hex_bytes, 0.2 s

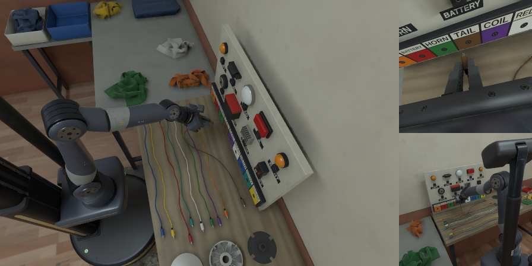R 74 804 542, 72 66 22, 28 1 -96, 12. Base. Camera 925, 4 86 52, 100 -4 0

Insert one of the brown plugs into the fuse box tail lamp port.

81F83F9037ED7FA811FFF800800800
